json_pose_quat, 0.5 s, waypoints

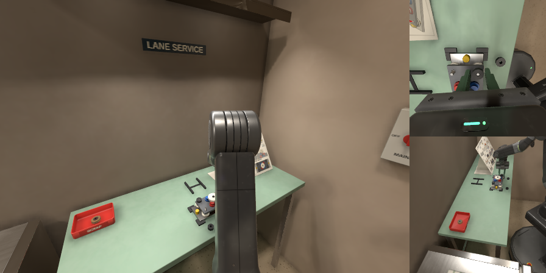R 547 100 58, 0 0 -100, -60 -80 -1, 33. Base. Camera -79 27 606, 90 27 -35, 29 -96 0
{"arm": {"position": [0.547, 0.100, 0.058], "rotation": [0.003, -0.948, 0.317, -0.001], "gripper": 0.033}, "base": [0.000, 0.000, 0.000]}

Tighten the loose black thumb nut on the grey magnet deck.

{"arm": {"rotation": [0.001, -0.964, -0.267, -0.002]}}
